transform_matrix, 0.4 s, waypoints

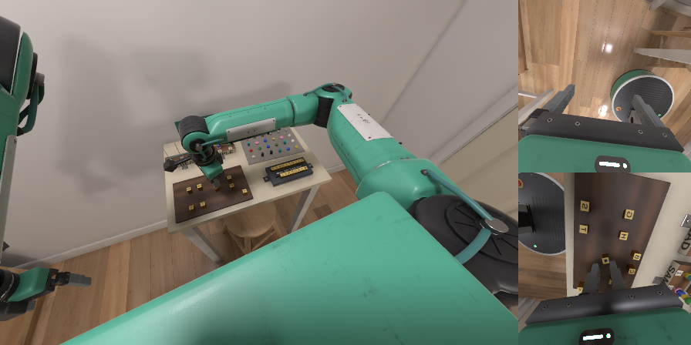R 484 -27 68, 0 -1 -100, 96 26 -1, 20. L 344 421 32, 0 0 -100, 0 -100 0, 110. Base. Head -24 53. Camera 123 -30 560, 54 -25 -80, -41 -91 0
right matrix: -0.264 0.965 -0.002 0.484 0.964 0.264 -0.015 -0.027 -0.014 -0.005 -1.000 0.068; gripper: 0.020
left matrix: 1.000 0.000 -0.002 0.344 0.000 -1.000 0.000 0.421 -0.002 0.000 -1.000 0.032; gripper: 0.110
base: 0.000 0.000 0.000
head: -0.425 0.926

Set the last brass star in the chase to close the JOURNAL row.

right matrix: -0.272 0.962 0.001 0.485 0.962 0.272 -0.007 -0.021 -0.007 -0.001 -1.000 0.058
left matrix: 1.000 0.000 -0.001 0.344 0.000 -1.000 0.000 0.421 -0.001 0.000 -1.000 0.033
